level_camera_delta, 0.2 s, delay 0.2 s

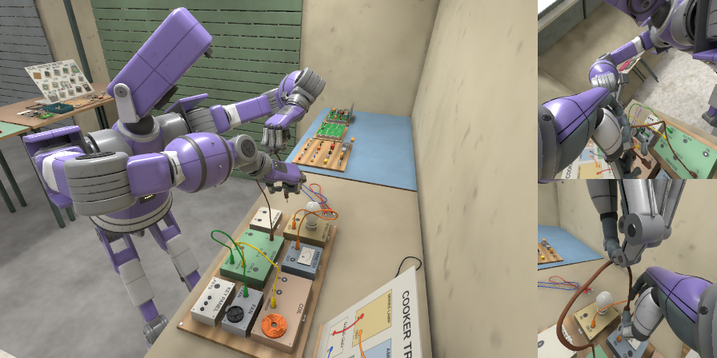R 53 460 721, 11 94 33, 98 -15 10, 13, tips 17 27 106, 17 66 108, 6 44 74, -10 40 66. L 17 360 743, -8 96 -28, 67 26 70, 0, tips 18 -39 107, 19 -52 108, 7 -45 63, -10 -43 57. Base. Camera 694, 0 50 86, 100 -1 0

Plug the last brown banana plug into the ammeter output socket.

R498498501500500500491t501505500i501492500m500500500r500500500 L500500500t500495497i501505496m500500501r500501500 B500500500
